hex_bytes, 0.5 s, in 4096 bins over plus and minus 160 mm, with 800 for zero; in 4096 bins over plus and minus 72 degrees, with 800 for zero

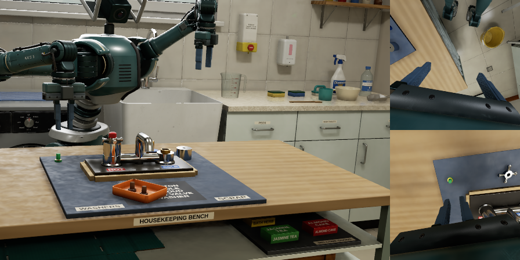R -354 333 1573, 4 100 -8, 88 0 47, 23. L 42 181 2054, 0 100 0, 31 0 95, 110. Base. Camera 458, 1 20 98, 100 -6 0

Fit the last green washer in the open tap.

9697A3B347FD8848A0CB7800800800800800800000800800800
